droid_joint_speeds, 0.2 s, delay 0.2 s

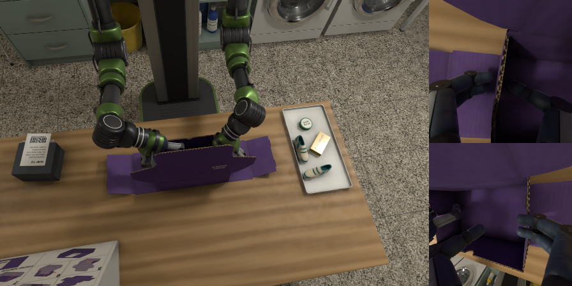R joints 0 17 91 60 -92 96, 603 -74 80, 20 35 -92, 6 -94 -34, 48, tips 0 -33 129, 12 31 130, -12 33 131. L joints -4 12 92 40 -78 85, 628 116 16, 43 -1 -90, -1 -100 1, 28, tips 0 21 129, 12 -20 130, -12 -28 132. Torso joints 653. Base. Camera 973 -38 1010, -41 12 -91, 16 98 6

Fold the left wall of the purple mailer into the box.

[0.00, 0.00, 0.00, 0.00, 0.00, 0.00, 0.56, 0.000, 0.000, 0.000, 0.000, 0.000, 0.000, 0.000, 0.000, 0.000, 0.19, 0.08, 0.32, 0.34, -0.40, 0.16, 0.80, 0.000, 0.000, 0.000, 0.000, 0.000, 0.000, 0.000, 0.008, -0.007, 0.000, 0.000, 0.000, 0.00]
